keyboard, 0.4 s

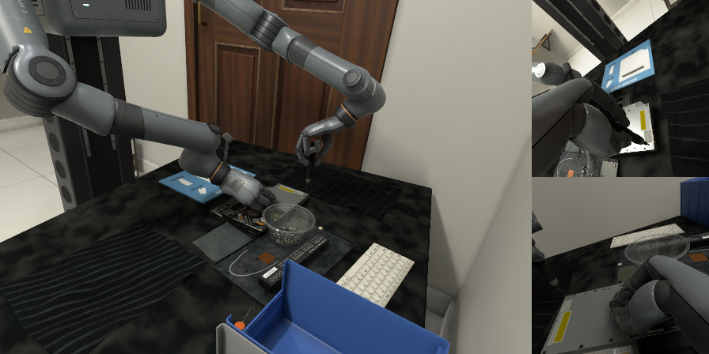R 40 427 750, 64 63 45, 58 -1 -82, 0, tips 17 38 122, 24 50 125, 6 44 71, -13 40 63. L 152 336 814, -5 100 -6, 98 4 -18, 7, tips 16 -34 123, 24 -57 124, 6 -59 124, -14 -43 56. Base. Camera 960, 3 44 90, 100 -7 0

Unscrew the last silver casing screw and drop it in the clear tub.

L> f3 w1 x7
